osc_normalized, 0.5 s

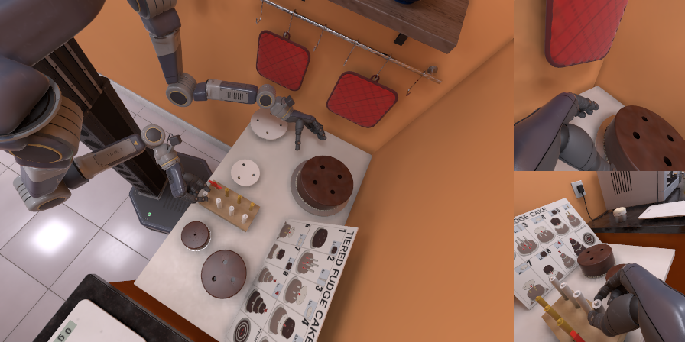R 312 -148 108, 81 7 -58, 9 -100 1, 5, tips 15 32 125, 16 61 126, 6 43 75, -10 40 66, -21 39 60. L 619 153 111, 54 -63 -56, -76 -65 1, 96, tips 15 12 123, 21 -106 124, 4 -106 125, -13 -107 122, -28 -104 102. Base. Camera 461 -346 851, -1 40 -92, 96 25 10

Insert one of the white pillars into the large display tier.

[0.000, 0.000, 0.000, 0.000, 0.000, 0.000, 1.00, 0.003, 0.024, -0.005, 0.004, -0.032, -0.004, 0.000, 0.000, 0.000, 0.000, 0.000, 0.000, 0.000, 0.000, 0.000, 0.000, 0.000, 0.000, 0.000, 0.000, 0.000, -1.00, 0.000, 0.000, 0.000, 0.000, 0.000, 0.000, 0.000, 0.000, 0.000, 0.000, 0.000, 0.000, 0.000, 0.000, 0.000, 0.000, 0.000, 0.000]
